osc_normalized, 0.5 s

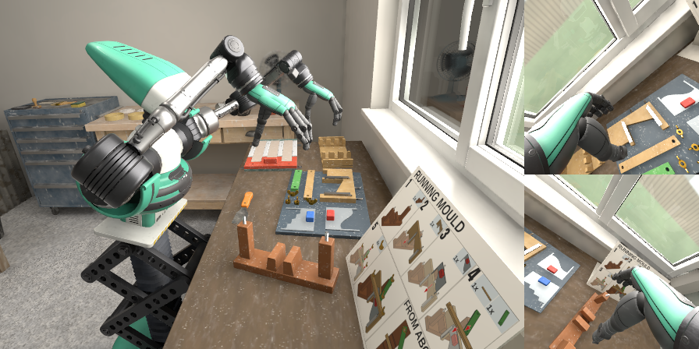R 474 -150 1177, 0 0 -100, 100 0 0, 96, tips 15 -12 123, 21 106 124, 4 106 125, -13 107 122, -28 104 102. L 557 244 1121, 0 0 -100, -100 0 0, 73, tips 15 -2 124, 21 -90 125, 4 -91 125, -12 -92 122, -28 -95 107. Base. Camera 583 -863 1413, -20 89 -40, 98 19 -6

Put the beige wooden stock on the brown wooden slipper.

[0.000, 0.000, 0.000, 0.000, 0.000, 0.000, -1.00, 0.000, 0.000, 0.000, 0.000, 0.000, 0.000, 0.000, 0.000, 0.000, 0.000, 0.000, 0.000, 0.000, 0.000, 0.000, 0.311, 0.126, -0.570, -0.002, -0.012, -0.001, -0.25, 0.000, -0.035, 0.000, 0.000, 0.007, 0.000, 0.000, -0.006, 0.000, 0.000, 0.013, 0.000, 0.001, 0.032, 0.000, 0.000, 0.000, 0.000]
